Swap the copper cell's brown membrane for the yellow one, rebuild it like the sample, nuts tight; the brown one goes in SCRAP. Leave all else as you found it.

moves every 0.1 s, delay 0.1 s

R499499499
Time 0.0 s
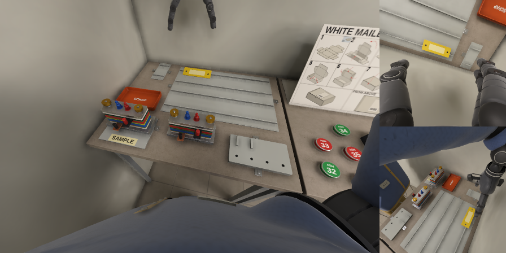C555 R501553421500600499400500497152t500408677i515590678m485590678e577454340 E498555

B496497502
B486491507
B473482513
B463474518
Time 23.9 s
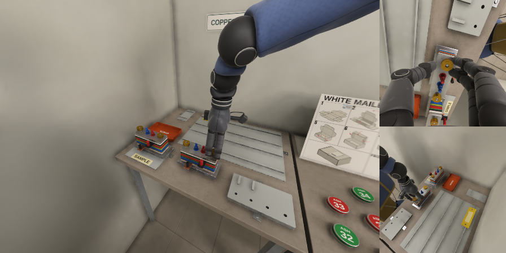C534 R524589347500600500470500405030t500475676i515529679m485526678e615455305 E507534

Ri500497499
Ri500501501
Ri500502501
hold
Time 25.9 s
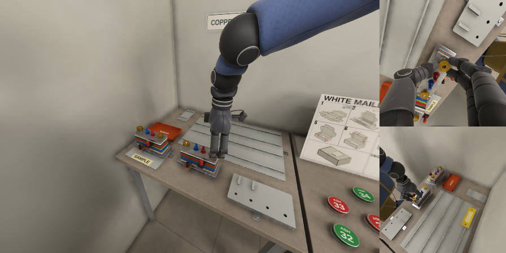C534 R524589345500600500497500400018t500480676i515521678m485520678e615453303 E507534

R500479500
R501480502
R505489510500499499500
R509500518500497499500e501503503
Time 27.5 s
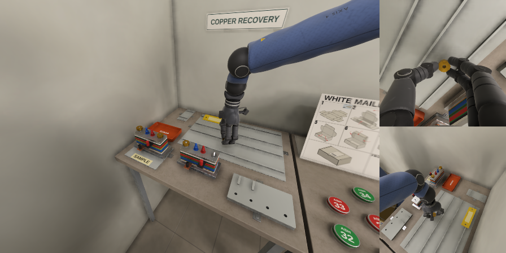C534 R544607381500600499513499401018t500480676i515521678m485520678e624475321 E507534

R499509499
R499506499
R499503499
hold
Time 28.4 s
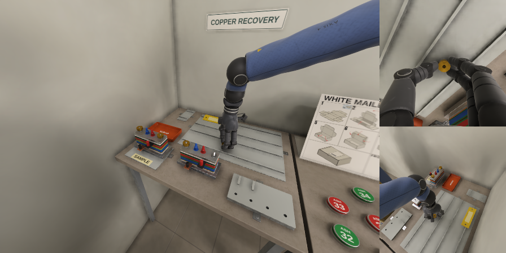C534 R544613381500600500513500401019t500479677i515522678m485520678e624478324 E507534

R499491499t500496500i500504500m500504500
R499485499t500494500i500506500m500506500
R499478499i500503500
R498472499e499488489
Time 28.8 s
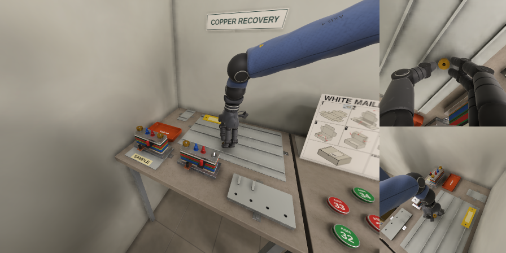C534 R544609381500600500513500401030t500473677i515527678m485525678e625477322 E507534

R495467498499501500500e497484488
R491464496499503500500e495484489
R481469491500507500500e491487494
R470476486500510500500e486490499
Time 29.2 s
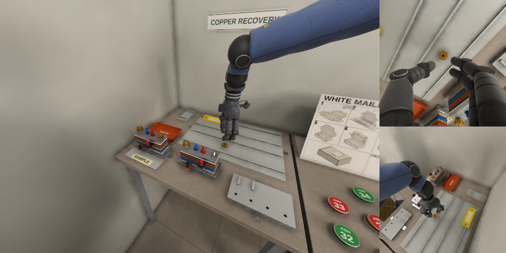C534 R542595380500600500510500400033t500471677i515527678m485527678e624470317 E507534

R461481482500513500500
R456482480500514500500
R455483479500515500500
R455483479499516500500e475492507
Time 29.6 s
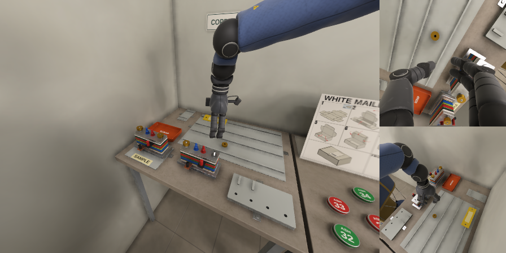C534 R525587373500600500491500400033t500471677i515527678m485527678e616465317 E507534

R455483479499516500500e474491507
R455483479500515501500e475493507
R459485481500513501500e478495507
R465487483499512501500e480497506
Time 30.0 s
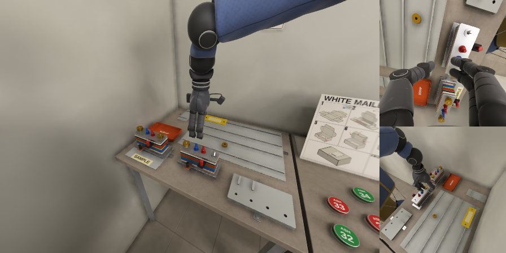C534 R507581364501600501468501405033t500471677i515527678m485527678e605461320 E507534

R473491487499509501500
R481496491500506500500
R489502495500503500500
R495507498
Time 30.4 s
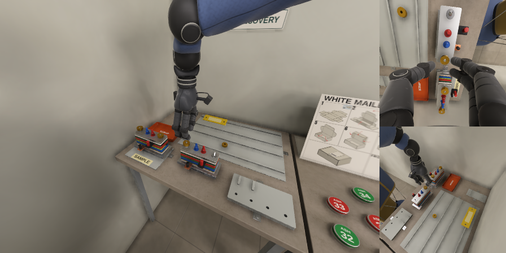C534 R497578360501600500457501410033t500471677i515527678m485527678e597459322 E507534

R499506499
hold
hold
hold
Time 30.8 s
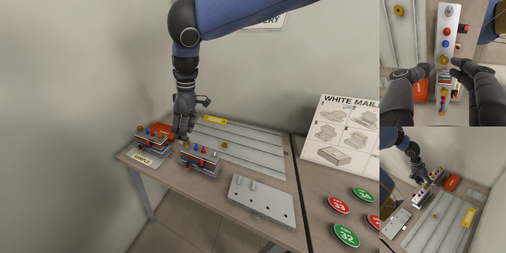C534 R497580359500600500457500410033t500471677i515527678m485527678e596461323 E507534

R499500499500509500500
R499501499500518500500
R500503499500528500500e504509507
R500504498500536500500
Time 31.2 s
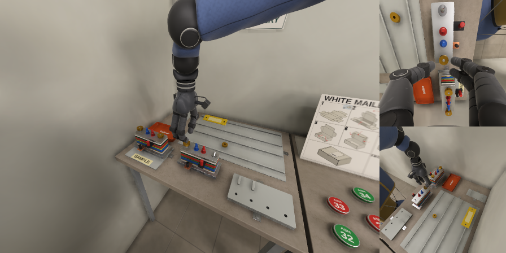C534 R497580359500600500442500419033t500471677i515527678m485527678e597462324 E507534

R499505498500541500500e505512509
R499505498500542500500e505511509
R499506498500538500500e504512509
R499508498500531500500e504512509
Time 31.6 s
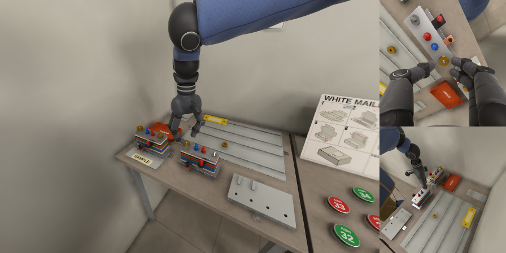C534 R497583359500600500406500465033t500471677i515527678m485527678e599466327 E507534

R499511499500521500500e503511509
R499513499500513500500
R498513499500506500500
R498511499
